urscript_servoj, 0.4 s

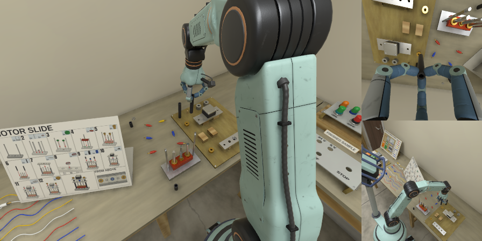R joints 20 21 90 3 62 -91, 477 -175 227, 0 0 -100, 35 94 0, 10, tips 0 -15 132, 11 7 132, -10 6 132. Torso joints 278. Base. Camera 38 167 696, 56 -37 -74, -55 -84 0
servoj([0.3523, 0.3580, 1.5749, 0.0482, 1.0823, -1.5897])
rq_move(237)
set_thumb([0.000, -0.015, 0.132])
set_index([0.011, 0.007, 0.132])
set_middle([-0.010, 0.006, 0.132])
set_torso([0.278])
set_base([0.000, 0.000, 0.0000])

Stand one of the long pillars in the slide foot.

servoj([0.3282, 0.1210, 1.7868, 0.0446, 1.1152, -1.5643])
rq_move(255)
set_thumb([0.000, -0.008, 0.128])
set_index([0.002, 0.000, 0.125])
set_middle([-0.002, 0.001, 0.126])
set_base([0.000, 0.000, -0.0001])
